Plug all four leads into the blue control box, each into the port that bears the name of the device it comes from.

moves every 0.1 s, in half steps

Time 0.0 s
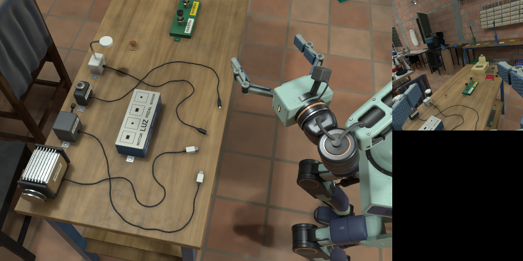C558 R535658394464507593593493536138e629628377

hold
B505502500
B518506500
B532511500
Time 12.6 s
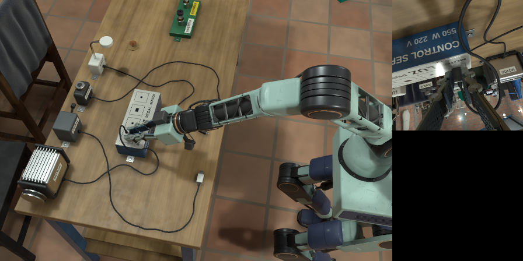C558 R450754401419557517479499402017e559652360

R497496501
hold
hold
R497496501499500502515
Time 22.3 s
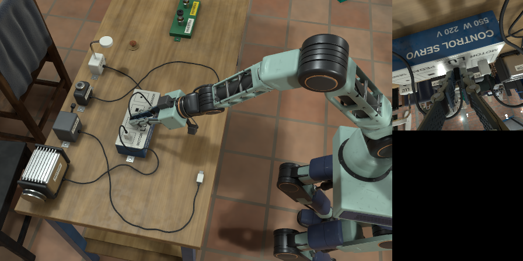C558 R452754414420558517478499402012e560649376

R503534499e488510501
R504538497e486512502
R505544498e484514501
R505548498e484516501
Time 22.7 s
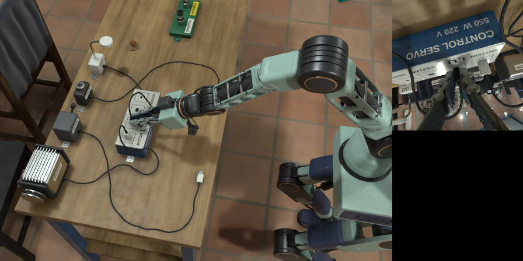C558 R452754414419556517478499402012e559649375

R505550498e485516503
Re487514504
R495506502501500498500
hold
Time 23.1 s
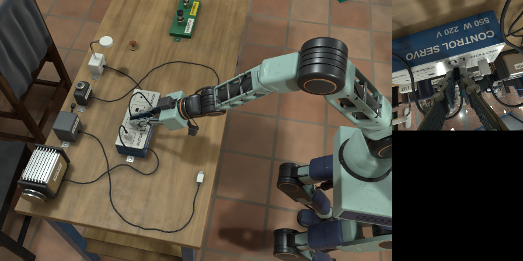C558 R452754414418555517479499402012e559649375

hold
hold
hold
hold
R496500500
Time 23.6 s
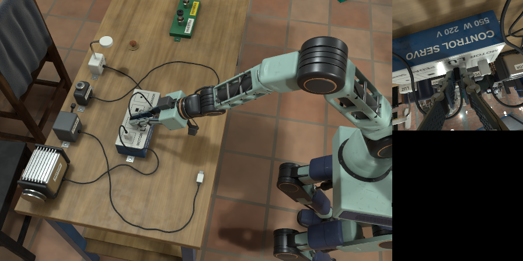C558 R452754414419556517479499402012e560649375

R497496501
hold
R497496501499500502500
hold
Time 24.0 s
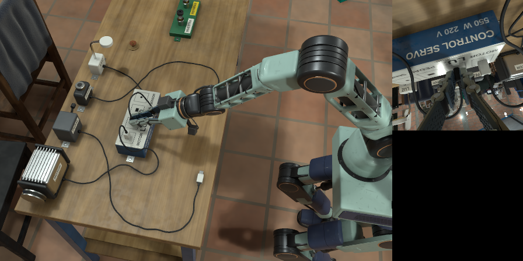C558 R452754414419556517479499402012e560649375

hold
R500500500500500500500
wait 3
R500500500500500500522
hold
hold
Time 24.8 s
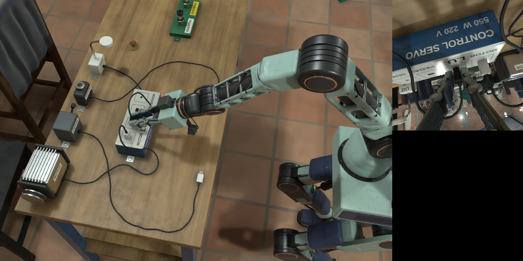C558 R452754414419556517479499402022e560649376

hold
hold
hold
R506494496
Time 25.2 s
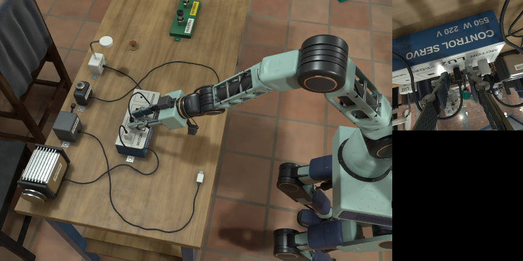C558 R452754414419556517479499402034e560649376

R522480493
R535468484498500495500
R545464474496500482500
R544470471495498475500
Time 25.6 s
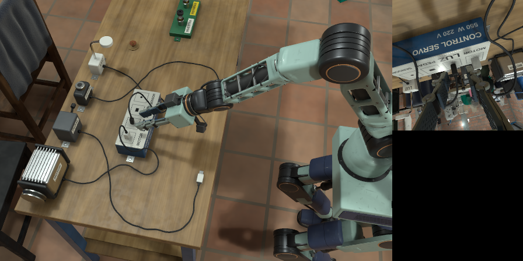C558 R459749411423561516479498402034e569642376

R534482477496494478500
R523490485497490480500
R518492487497490483500
R518488487497490485500
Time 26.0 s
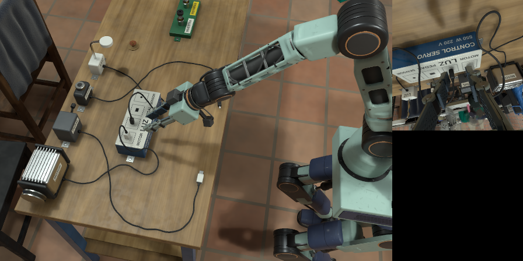C558 R465745407432573511484499401034e578637388

R519490480497484485500
R520490483497480483500
R520492479498478481500
R523494472499474479500
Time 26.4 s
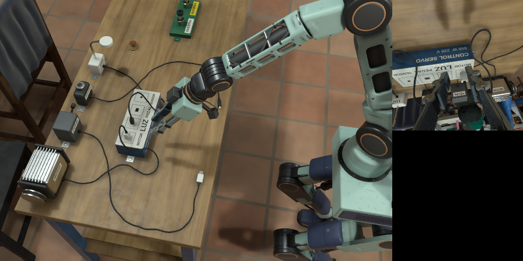C558 R470743402443582500499500400034e584638405

R526494466500472478500
R527496464500470478500
R528498463501470476500
R527500464504472475500
